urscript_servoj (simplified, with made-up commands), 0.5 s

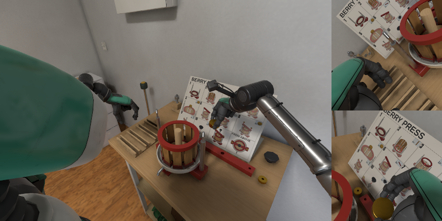R joints 85 48 -58 98 76 -69 37, 602 -121 210, -8 33 -94, 97 25 0, 32, tips 15 19 124, 23 66 125, 7 67 125, -10 43 56, -22 42 51. L joints 113 78 -89 121 89 -62 13, 496 230 202, 1 1 -100, -85 53 0, 44, tips 15 -17 124, 24 -77 126, 6 -77 125, -10 -40 65, -22 -39 59. Torso joints 176. Base. Camera 119 -205 580, 71 44 -54, 47 -88 -10
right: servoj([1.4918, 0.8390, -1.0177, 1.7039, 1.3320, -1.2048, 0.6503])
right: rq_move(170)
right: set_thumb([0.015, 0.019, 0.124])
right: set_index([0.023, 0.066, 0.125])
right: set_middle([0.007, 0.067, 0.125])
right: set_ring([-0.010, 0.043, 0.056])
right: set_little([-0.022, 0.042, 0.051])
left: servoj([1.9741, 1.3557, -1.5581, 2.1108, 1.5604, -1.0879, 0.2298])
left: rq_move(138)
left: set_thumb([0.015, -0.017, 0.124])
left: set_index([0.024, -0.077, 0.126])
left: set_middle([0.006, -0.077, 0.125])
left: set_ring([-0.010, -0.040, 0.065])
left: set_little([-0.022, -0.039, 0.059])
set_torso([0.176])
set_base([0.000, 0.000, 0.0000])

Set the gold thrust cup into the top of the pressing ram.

right: servoj([1.4950, 0.6747, -1.0402, 1.8039, 1.3124, -1.2320, 0.6917])
right: rq_move(208)
right: set_thumb([0.017, 0.040, 0.120])
right: set_index([0.022, 0.056, 0.122])
right: set_middle([0.006, 0.058, 0.122])
right: set_little([-0.021, 0.042, 0.051])
left: servoj([1.9736, 1.3556, -1.5584, 2.1115, 1.5594, -1.0868, 0.2307])
left: rq_move(137)
left: set_thumb([0.015, -0.018, 0.124])
left: set_ring([-0.010, -0.040, 0.066])
left: set_little([-0.021, -0.039, 0.059])
set_base([0.000, 0.000, 0.0002])
